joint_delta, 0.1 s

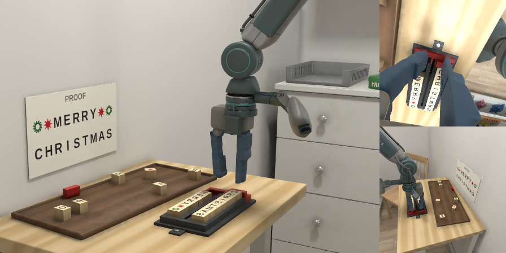R joints -8 22 122 0 35 -80, 475 60 55, 1 0 -100, -100 4 -1, 31. Torso joints 119. Camera 57 1133 394, 44 -88 -20, -89 -45 1

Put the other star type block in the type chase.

R507509471499524463497
